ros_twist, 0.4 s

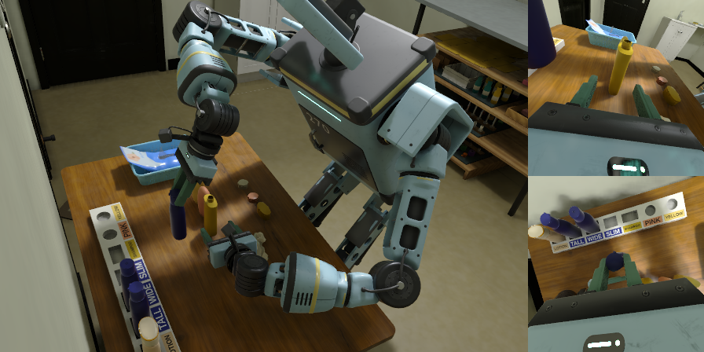R 583 13 920, 44 -7 -90, -15 -99 0, 27. L 483 22 768, -15 -96 -24, -99 16 0, 64. Base. Camera 899 719 1598, -48 -61 -62, -82 57 7

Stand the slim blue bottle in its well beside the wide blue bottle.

right_twist: {linear: {x: 0.227, y: -0.026, z: -0.010}, angular: {x: 0.01, y: 0.01, z: 0.06}}
right_gripper: {position: 0.001}
left_twist: {linear: {x: 0.000, y: 0.000, z: -0.001}, angular: {x: 0.00, y: 0.00, z: 0.00}}
left_gripper: {position: 0.064}
cmd_vel: {linear: {x: 0.000, y: 0.000}, angular: {z: 0.000}}
